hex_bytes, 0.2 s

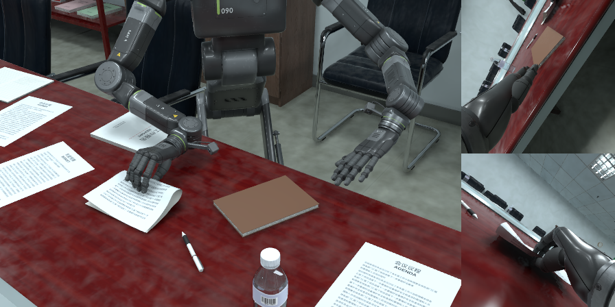R -245 771 1111, -41 67 -62, -37 -74 -56, 0, tips 15 38 125, 21 53 124, 5 53 124, -12 52 120, -32 67 113. L 313 775 1118, -3 95 -30, 85 19 50, 29, tips 56 -104 74, 27 -143 97, 4 -154 102, -18 -145 98, -40 -121 88. Camera 796, -2 52 85, 100 4 0

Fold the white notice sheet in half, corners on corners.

8027EF805800800800FED800800800800800800800800800800800800800800800800800800800800800B20800800800800800800800800800800800800800800800
